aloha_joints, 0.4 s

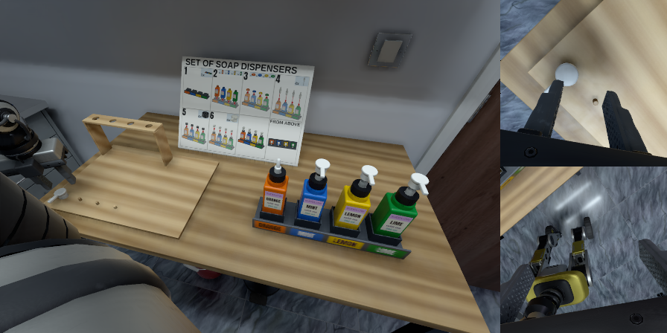R joints 149 47 -102 101 136 -112 59, 310 -211 444, 0 0 -100, 0 -100 0, 110. L joints 97 129 -104 93 -99 73 -155, 122 674 70, 8 14 -99, 86 -52 0, 42. Torso joints 483. Base. Head 37 42. Camera 107 50 473, 59 45 -67, 60 -80 0
[1.685, 2.244, -1.821, 1.630, -1.728, 1.265, -2.697, 0.38, 2.601, 0.828, -1.784, 1.771, 2.381, -1.963, 1.035, 1.00, 0.483, 0.000, 0.000, 0.000, 0.645, 0.735]

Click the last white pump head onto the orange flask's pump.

[1.730, 2.229, -1.865, 1.522, -1.727, 1.236, -2.778, 0.38, 2.595, 0.837, -1.787, 1.791, 2.376, -1.950, 1.040, 1.00, 0.489, 0.000, 0.000, 0.000, 0.643, 0.733]
